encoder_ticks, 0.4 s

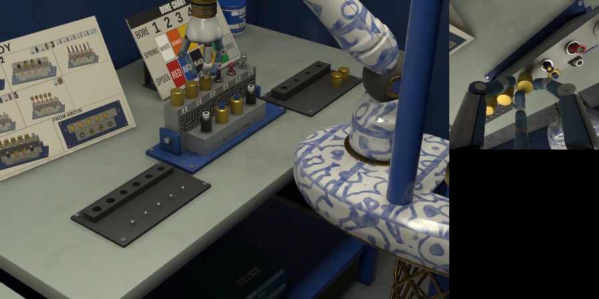R joints -45 36 -56 99 35 63 134, 525 39 173, 1 2 -100, -92 -39 -2, 26, tips 0 -25 147, 18 16 146, -13 -1 140. Torso joints 544. Base. Camera -531 1280 938, 54 -67 -52, -78 -62 -1
1537,2462,1407,3174,2444,2764,3578,26,0,-25,147,18,16,146,-13,-1,140,544,0,0,2048

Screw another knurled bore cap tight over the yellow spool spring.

1538,2448,1412,3171,2424,2768,3537,56,0,-27,147,26,14,147,-42,31,149,544,0,0,2048
